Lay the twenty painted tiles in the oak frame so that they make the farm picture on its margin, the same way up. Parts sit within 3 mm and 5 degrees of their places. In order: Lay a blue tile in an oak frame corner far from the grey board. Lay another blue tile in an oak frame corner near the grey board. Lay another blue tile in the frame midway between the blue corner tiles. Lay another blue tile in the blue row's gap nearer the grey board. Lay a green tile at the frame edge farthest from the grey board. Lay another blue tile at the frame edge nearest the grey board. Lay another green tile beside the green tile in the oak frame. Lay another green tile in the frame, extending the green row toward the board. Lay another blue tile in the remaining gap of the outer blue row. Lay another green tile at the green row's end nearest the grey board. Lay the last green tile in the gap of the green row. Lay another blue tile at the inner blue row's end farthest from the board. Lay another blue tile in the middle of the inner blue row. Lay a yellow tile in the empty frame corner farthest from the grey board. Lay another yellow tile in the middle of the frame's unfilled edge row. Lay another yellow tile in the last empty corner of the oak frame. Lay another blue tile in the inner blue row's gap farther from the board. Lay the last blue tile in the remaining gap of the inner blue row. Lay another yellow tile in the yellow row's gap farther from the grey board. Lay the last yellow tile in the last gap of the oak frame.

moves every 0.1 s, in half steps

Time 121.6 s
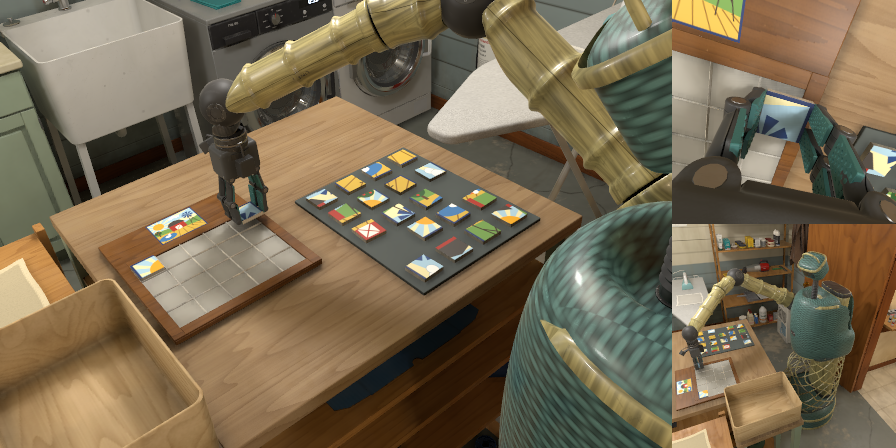C536 R438686520501600499579499561049e547582496

R484508498501500502500
R494502500
hold
hold
hold
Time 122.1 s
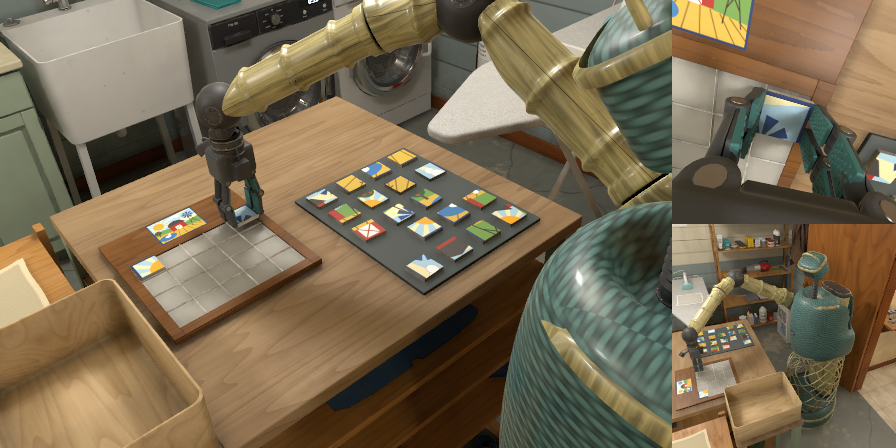C536 R436687520500600500579500561049e545584496

hold
hold
hold
R502500501
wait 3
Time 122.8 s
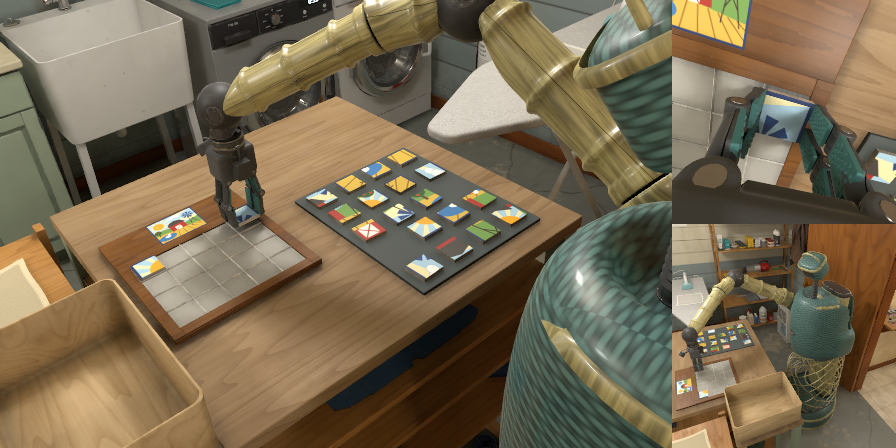C536 R437687520500600500579500561049e545584496

R499504498
R497508495
R497510497
R498510499
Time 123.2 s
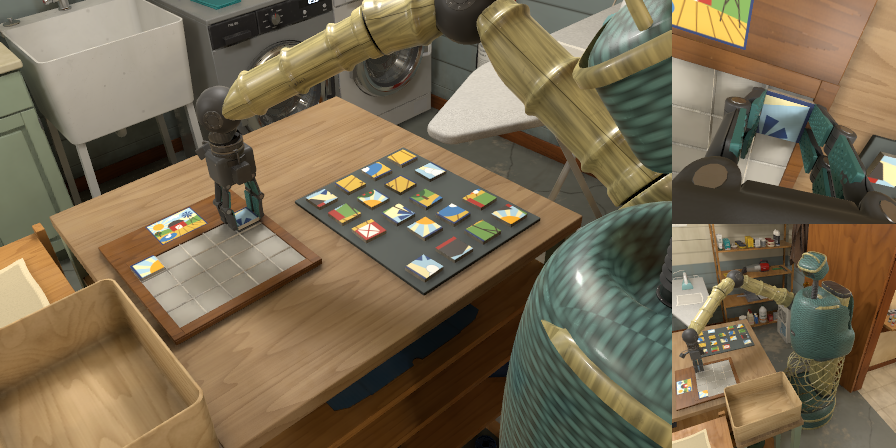C536 R436689520500600500579500561049e544584496

R499510502
R501508502
hold
hold
hold
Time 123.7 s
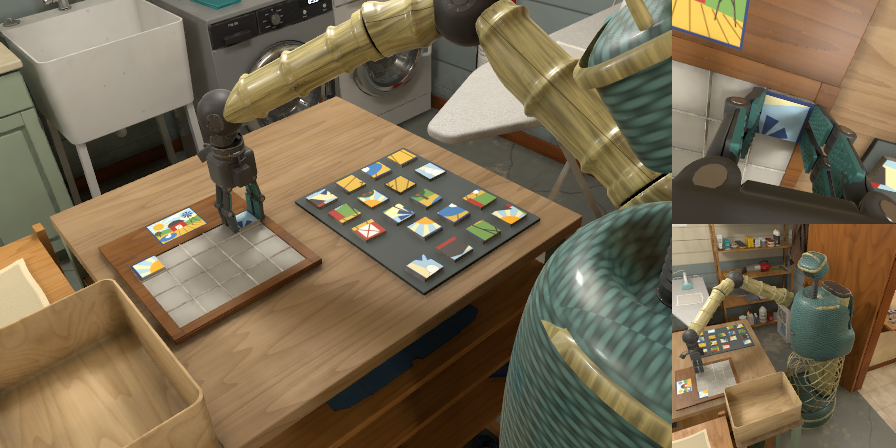C536 R436690520500600500579500561049e544585497

hold
R500500500500500500512
hold
hold
hold
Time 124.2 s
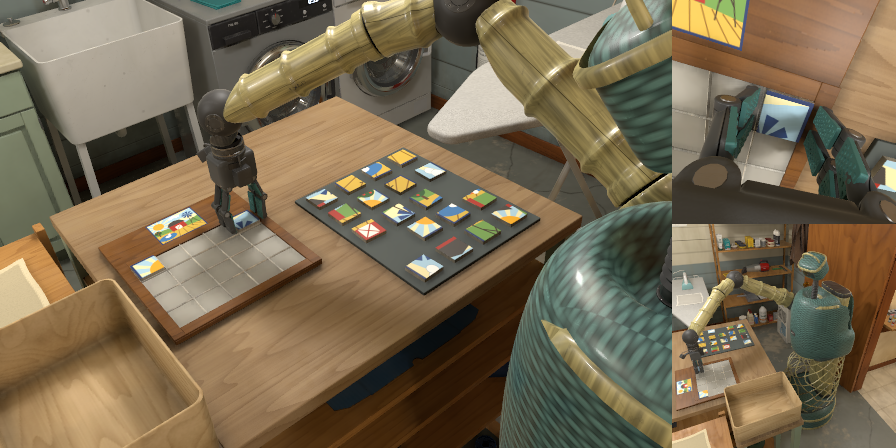C536 R436690520500600500579500561062e544585497

R500496500
R506484502
R515470504
R534468512
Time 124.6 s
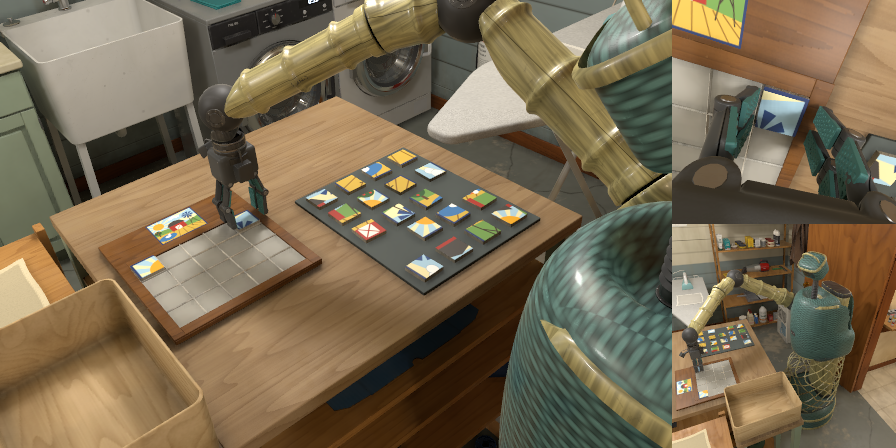C536 R438687521500600500579500561062e546583497

R553474517e547466509
R575480527e564462516
R591486532e577466522
R596494535500502500500
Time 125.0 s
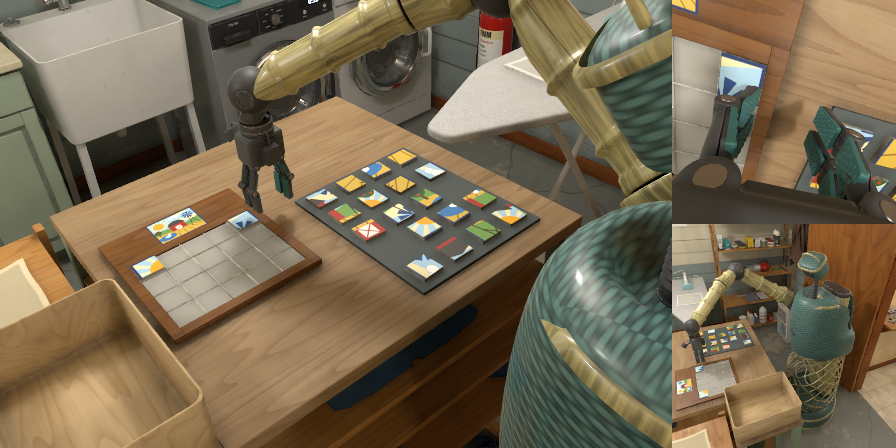C536 R453683526500600500579500561062e560576500

R598498536
R597500533
R597498533
R596500535e577482515
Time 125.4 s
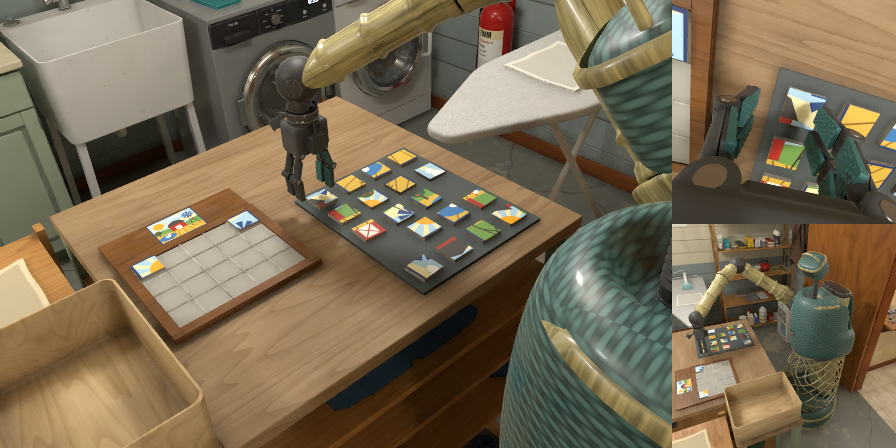C536 R475683534499600500580500560062e579571506

R596498535501502498500
R597498533
R597498533
R596500535
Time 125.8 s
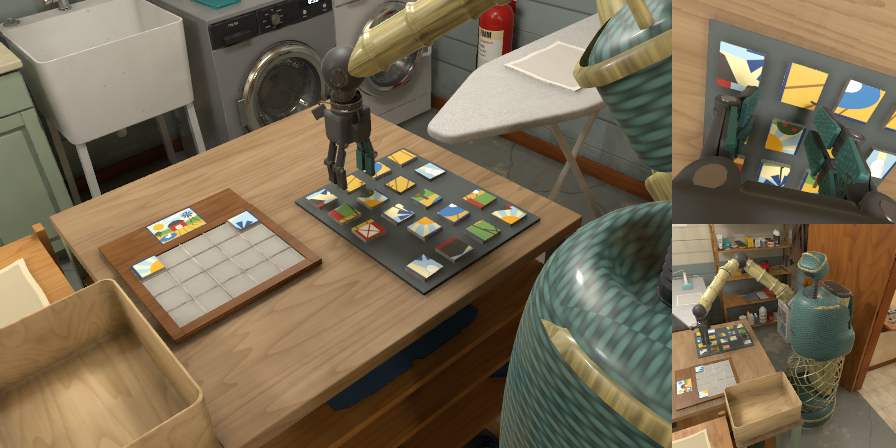C536 R496682541499600501580500560062e597568508

R596500535498502499500
R595498533e581498502
R597500533501502498500e577498499
R597506533e579506501
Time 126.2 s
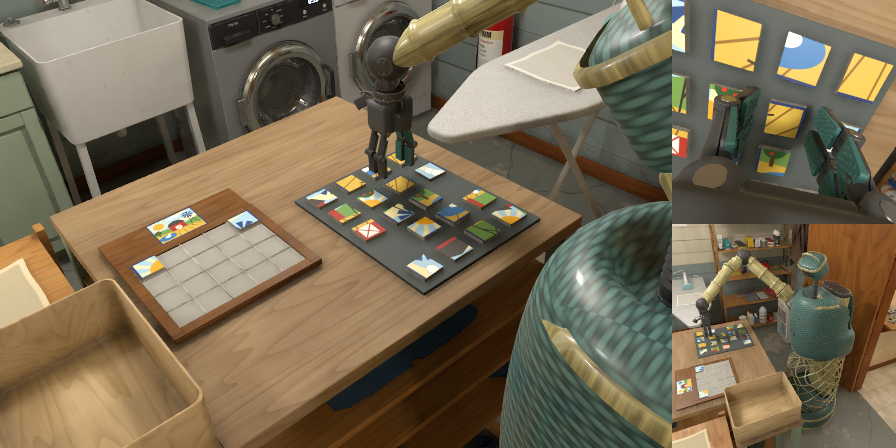C536 R518683549499600500581501559062e616568509

R592514534e574512504
R577522528e559514504
R557520520
R532516511
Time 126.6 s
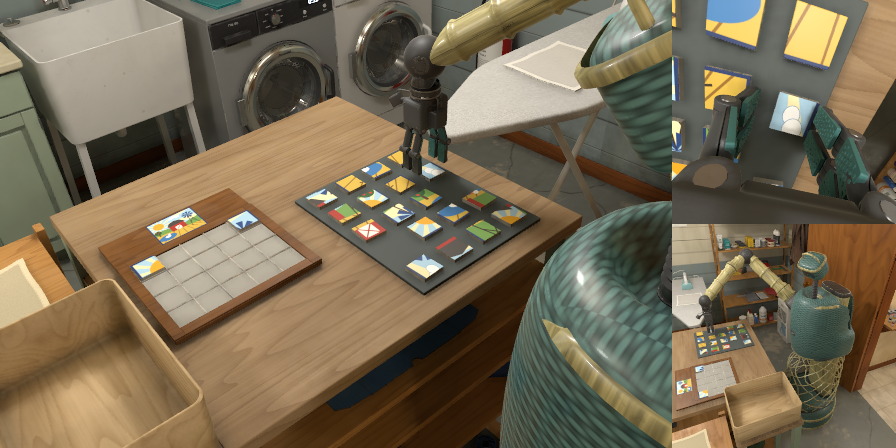C536 R535687555499600500581500559062e631571510

R515508504
R504502501
R500500500
hold
hold
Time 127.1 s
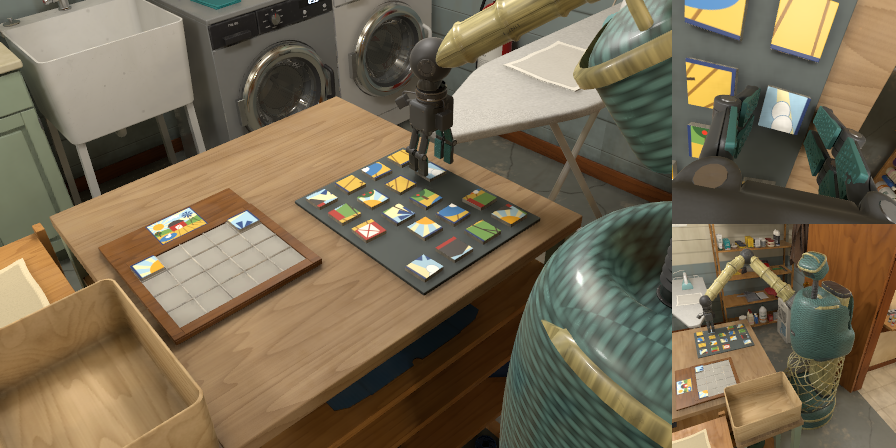C536 R537688556500600500581500559062e632572511

hold
hold
R497498497
hold
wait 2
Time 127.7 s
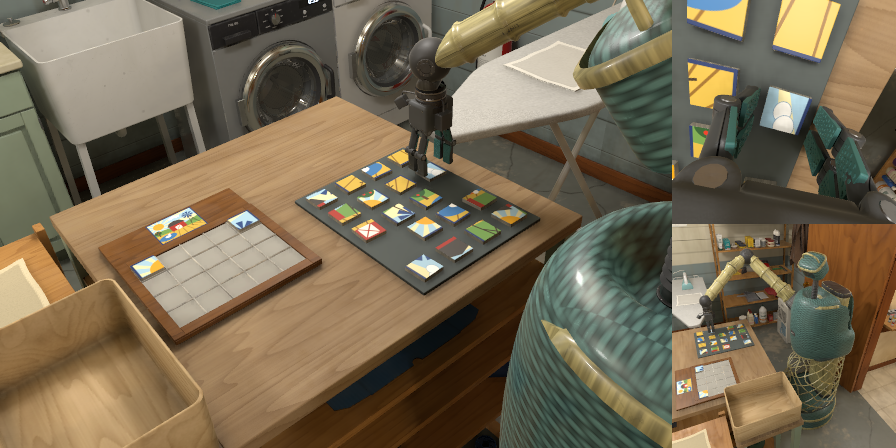C536 R537688556500600500581500559062e632572510

R500510500500502500500
R500518500
R500518500
R500512500
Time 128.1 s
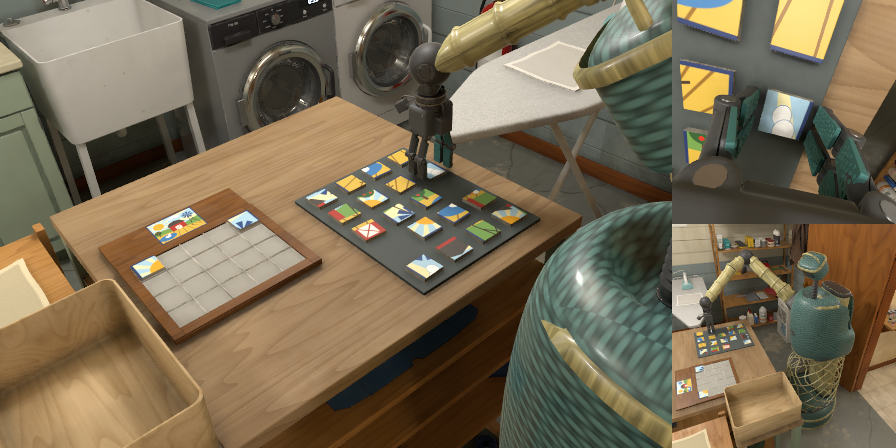C536 R537691556500600500582500558062e631573511

R501506498
hold
hold
R500500500500500500485
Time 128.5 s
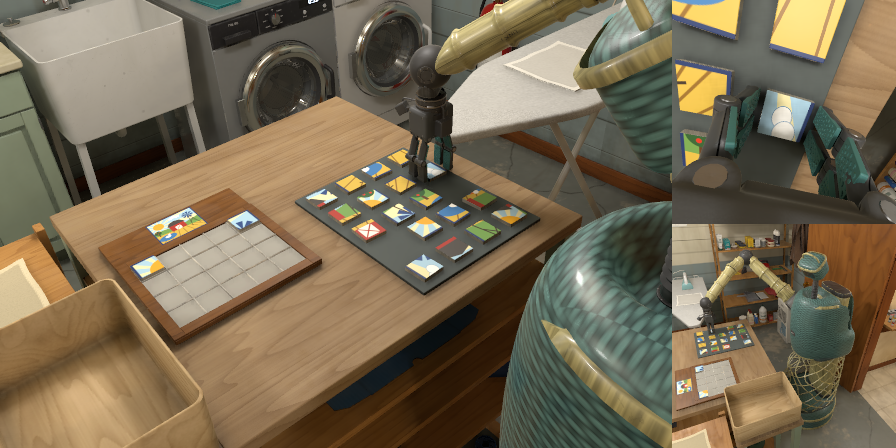C536 R537692556500600500582500558062e631573512

hold
hold
hold
R498496499
